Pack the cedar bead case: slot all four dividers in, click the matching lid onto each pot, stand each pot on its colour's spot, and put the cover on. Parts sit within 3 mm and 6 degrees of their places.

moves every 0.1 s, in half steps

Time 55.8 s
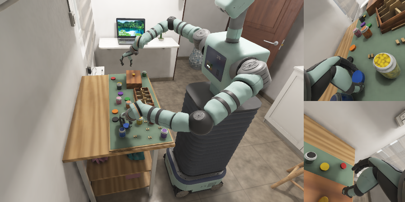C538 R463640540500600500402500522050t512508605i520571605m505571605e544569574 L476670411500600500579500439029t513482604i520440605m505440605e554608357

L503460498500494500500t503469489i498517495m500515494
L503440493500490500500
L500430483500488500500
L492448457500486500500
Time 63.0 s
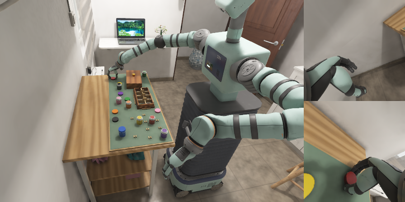C538 R435671541500600500401501513034t513515605i520562605m505562605e524596551 L529640328500600500580500560050t512492604i520430605m505430605e614565322

R503498501t500500499i500495500
Rt500506499i500497500m500498500
Rt501519496i499492498m500494498
Rt503530491i499487496m500489496
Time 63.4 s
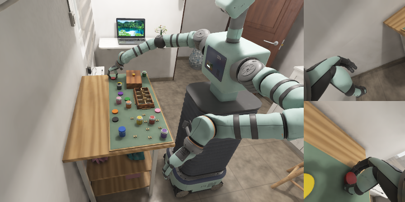C538 R434671541500600500401500513031t512517604i520560606m505560605e524596551 L529640328500600500580500561050t512492604i520430605m505430605e614565322

Rt503532488i498484495m500486494
R507482496500498500500t503532488i498482495m500484494
R512456489500492500500
R523438470500486500500
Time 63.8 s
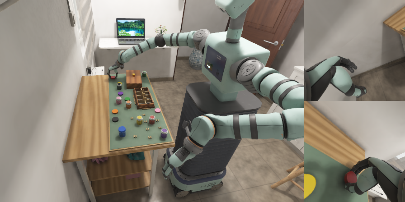C538 R435667540500600500401500510028t512519604i521559605m506560605e525593554 L529640328500600500580500560050t512492604i520430605m505430605e614565322

R541438443500482500500t504531488m499484494
R554448422500478500500
R560464413500478500500e511468519
R562476410499478498500
